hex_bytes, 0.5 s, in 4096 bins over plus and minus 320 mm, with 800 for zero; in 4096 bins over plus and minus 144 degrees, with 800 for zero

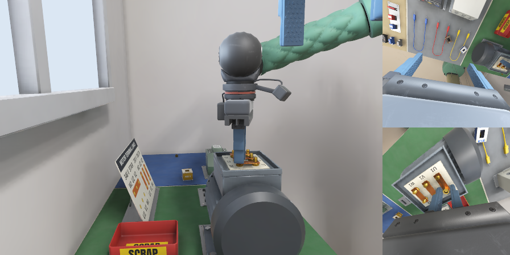R 99 160 580, 0 100 0, -27 0 -96, 20. L 104 -42 221, 0 100 0, -11 0 99, 110. Base. Camera 389, 0 16 99, 100 3 0

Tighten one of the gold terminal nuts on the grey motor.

8047FF8038017FF845FFC800800800800800800000800800800
